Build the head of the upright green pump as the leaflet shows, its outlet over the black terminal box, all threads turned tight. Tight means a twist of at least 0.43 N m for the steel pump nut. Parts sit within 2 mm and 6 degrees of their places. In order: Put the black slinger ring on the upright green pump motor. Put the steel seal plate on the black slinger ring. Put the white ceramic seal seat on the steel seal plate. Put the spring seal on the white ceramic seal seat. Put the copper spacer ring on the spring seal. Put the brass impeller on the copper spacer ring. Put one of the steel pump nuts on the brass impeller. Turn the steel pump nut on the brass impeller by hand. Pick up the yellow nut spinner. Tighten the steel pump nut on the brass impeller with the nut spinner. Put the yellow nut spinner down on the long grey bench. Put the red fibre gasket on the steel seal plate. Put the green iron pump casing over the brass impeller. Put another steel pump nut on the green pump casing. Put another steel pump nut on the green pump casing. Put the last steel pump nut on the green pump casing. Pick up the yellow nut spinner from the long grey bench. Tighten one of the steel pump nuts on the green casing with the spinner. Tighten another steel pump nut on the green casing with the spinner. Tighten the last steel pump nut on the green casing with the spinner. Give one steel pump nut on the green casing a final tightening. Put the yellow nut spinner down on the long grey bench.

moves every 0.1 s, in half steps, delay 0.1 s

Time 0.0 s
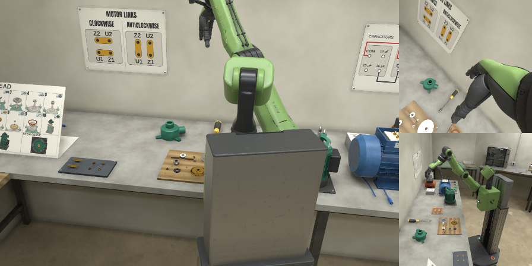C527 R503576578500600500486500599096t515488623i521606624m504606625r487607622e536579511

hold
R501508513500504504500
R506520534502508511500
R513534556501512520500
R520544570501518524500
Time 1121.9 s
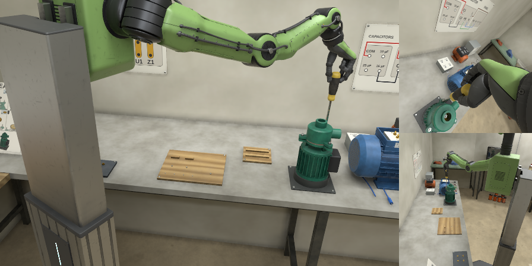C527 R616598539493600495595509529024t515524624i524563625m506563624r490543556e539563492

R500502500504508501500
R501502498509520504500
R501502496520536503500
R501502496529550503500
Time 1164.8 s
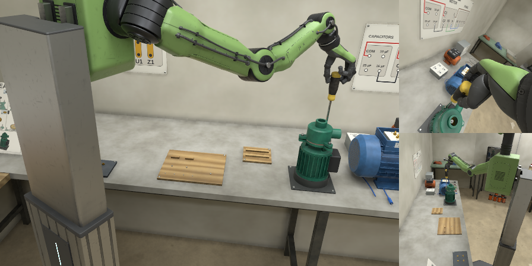C527 R617598538499600509600500510037t515521624i524573625m506573625r490540566e537572487

hold
R499500502
hold
hold
hold
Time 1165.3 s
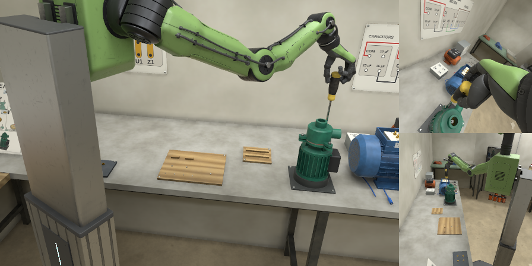C527 R617598539499600509599500510037t515521624i524573625m506573625r490540566e537572487

R497498501496496500500
R499498502492486499500
R498498506479466494500
R497498507465444491500
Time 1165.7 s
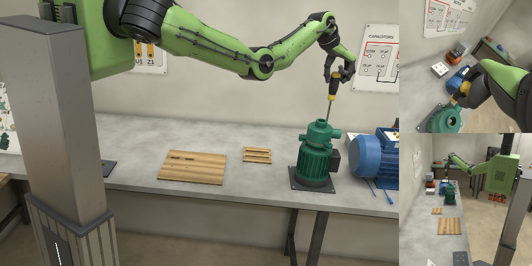C527 R616598539499600505599500517037t515521624i524573625m506573625r490540566e537571488

R495498509459434484500
R495500509460434481500
R494504504467448481500
R495500502478464485500
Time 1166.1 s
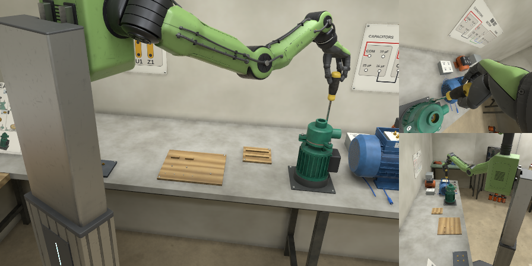C527 R616598539515597480581500558037t515521624i524573625m506573625r490540566e536571490

R496500500488480491500
hold
R499500502
hold
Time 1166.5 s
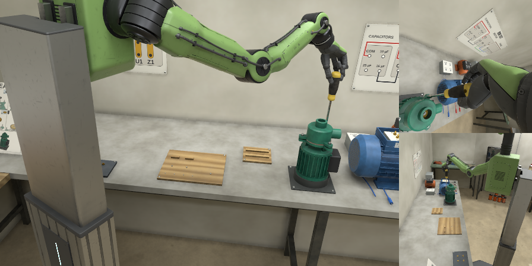C527 R616598539523594475573500568037t515521624i524573625m506573625r490540566e535573489

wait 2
Rt500504500i500496500m500496500
hold
Rt500504500i500496500m500496500
Rt500504500i500496500m500496500
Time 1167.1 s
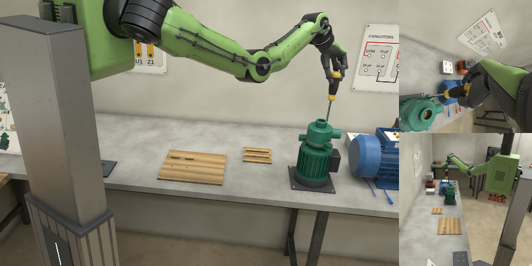C527 R616598539523594475573500568032t515523624i524570625m506570625r490540566e535573489

Rt500499500i500501500m500496500
Rm500496500
Rt501509498i499496499m500498499
Rt503525493i498488497m499492496r500500497
Rt503527492i498487497m499490496
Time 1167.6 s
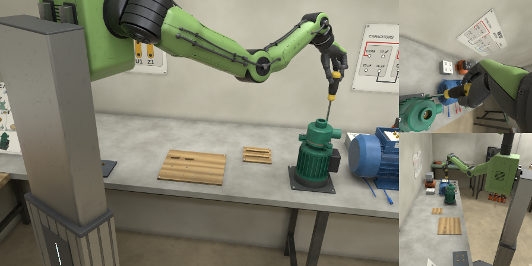C527 R616598539523594475573500568028t515525624i524569625m506566625r490540566e535573489

Rt502527491i499486496m499488495r500500497
R500498500502502501500t503528490i499484496m500487495r500500497
R501498498505508504500t503529490m500486495
R503500499510516508500t503530489i498483495m500486494r500500497
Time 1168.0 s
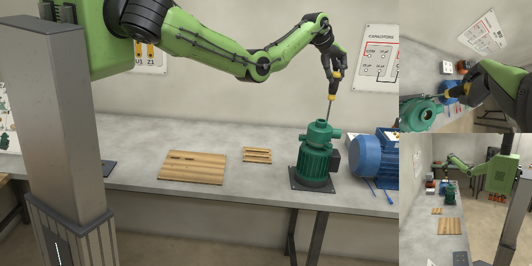C527 R616598539522594475574500567025t515527624i524568625m506566625r490540562e535573489

R503500497514522509500i497483495r500501497
R503500497515524510500t504532488
R501500496515526510500t506533487m499486494r500501497
R501500496515526510500t508536485i497482494m499484493r500501498
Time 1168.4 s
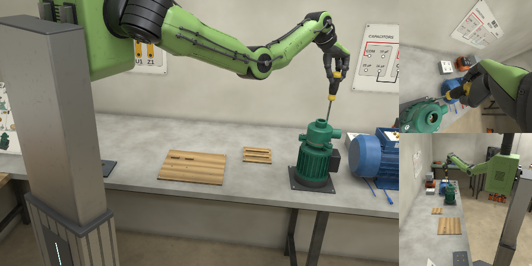C527 R616598539512598482584500555025t511527624i524567625m507566624r490541558e536571490

R501500496516526508500t510540482i497480493m499482492r500501498
R501500496516526508500r500501499
R502500494516528508500t513540481r500501499
R501500496515526506500i497482493
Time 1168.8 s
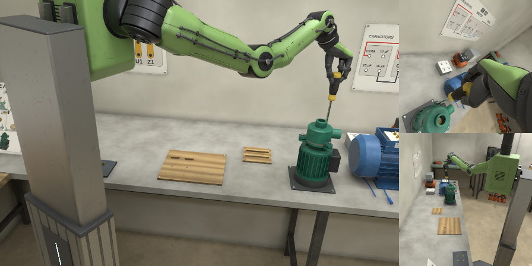C527 R616598539503600493593500536024t508527624i524565625m507566624r490543556e537570489

R501500496513520505500t516540481
R499500497507514503500
R501500498504508501500
R500500500t518539482m498480492
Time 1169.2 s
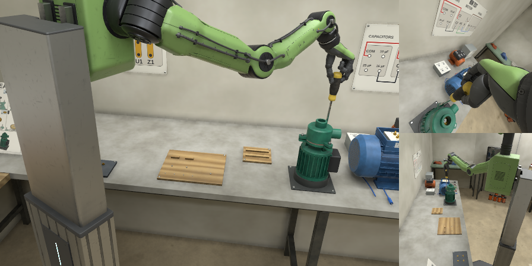C527 R616598539501600499596500527023t507528623i524565625m508567624r490543555e537570489

hold
hold
R498500499506510502500t519539481i496482493
R499500497512520502500
R501500496516524504500
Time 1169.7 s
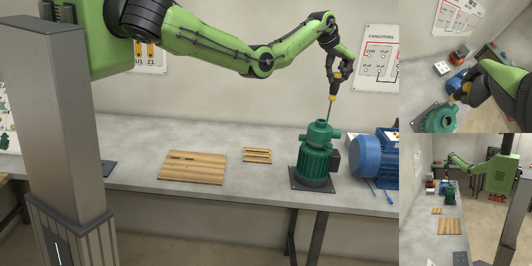C527 R616598539500600500597500524022t510528623i524564625m508567624r490543555e537570489

R501502496514522503500
R500502496510514502500t518538481m497479492
hold
R500502496502504501500t520539481
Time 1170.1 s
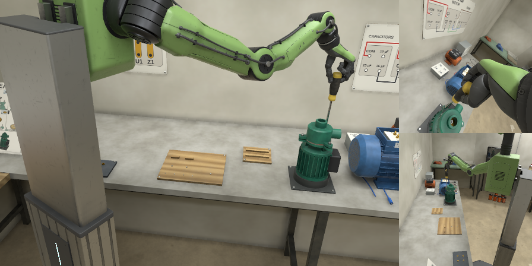C527 R616598539499600509599500512021t509529623i524564625m508567624r490543555e537572488

hold
Rt515530488i498487495m499484494
Rt506511498i499496499m500494499
Rt500499500i500501500m501500500
Rt500498500i500502500m500502500
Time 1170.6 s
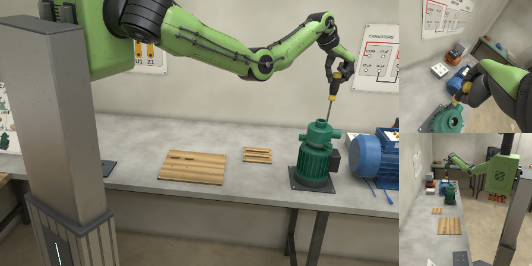C527 R616598539499600509599500511022t509528623i524564625m506567624r490543555e537572487

Rt501498500i500504500m500503500
R501500498t501497500i500504500m500504500
Rt504493500i500508500m500506500r500498504
R500498500t504495501m500504501r500499505
